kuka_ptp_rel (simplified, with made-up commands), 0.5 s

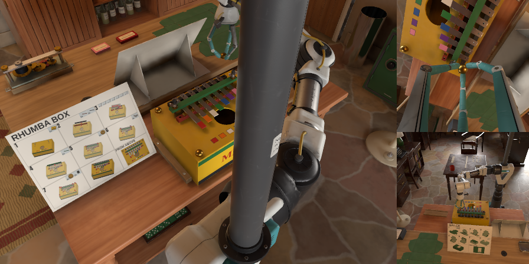R joints 101 65 -76 81 90 -111 24, 580 -547 1047, 0 1 -100, 99 -14 0, 20, tips 0 -15 199, 13 8 199, -16 9 199. Torso joints 298. Base. Camera -106 196 1759, 49 -44 -76, -66 -75 0

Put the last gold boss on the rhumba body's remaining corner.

PTP_REL {A1 -6.86, A2 0.56, A3 -2.60, A4 -7.37, A5 -2.11, A6 9.70, A7 -8.27}
GRIP(4.8)
SET_torso({t1 0.8})
